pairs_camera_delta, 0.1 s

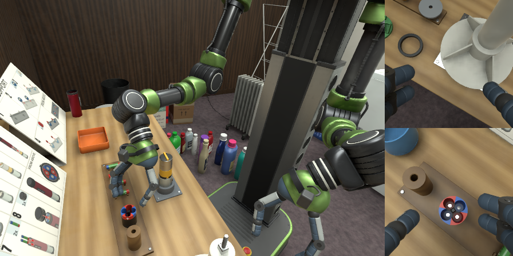R -162 178 574, -26 97 3, -93 -26 27, 59, tips 0 -39 145, 12 37 146, -12 38 147. L 168 227 430, -40 91 8, -78 -38 50, 69, tips 0 44 146, 12 -43 147, -12 -43 147. Base. Camera 573, 8 -85 -52

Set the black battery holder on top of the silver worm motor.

R: position x=-6 y=+19 z=+5 rotation rx=+0.0 ry=-3.5 rz=-2.0 grip=+1 thumb thumb_x=+0 thumb_y=+0 thumb_z=+0 index index_x=+0 index_y=+0 index_z=+0 middle middle_x=+0 middle_y=+0 middle_z=+0 | L: position x=+0 y=+0 z=+0 grip=+1 thumb thumb_x=+0 thumb_y=+0 thumb_z=+0 index index_x=+0 index_y=+0 index_z=+0 middle middle_x=+0 middle_y=+0 middle_z=+0 | base forward=+0 left=+0 turn_left=+0.0
